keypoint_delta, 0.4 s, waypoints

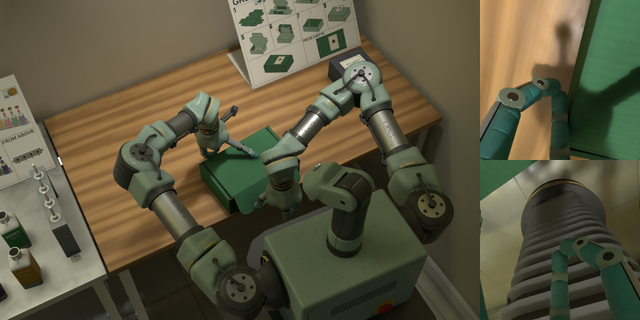R 66 1409 864, 9 100 -4, 90 -10 -43, 55, tips 0 -90 144, 8 4 147, -7 4 147. L -125 1395 1080, 7 98 20, 96 -2 -27, 73, tips 0 117 123, 7 -4 147, -7 -5 147. Base. Camera 2262, -3 80 60, 100 4 0

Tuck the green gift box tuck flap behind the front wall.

R499523502498502502506500497t500495498i499500501m501500500 L500500500497500501505500499t500501500i499500500m500504499 B500500500
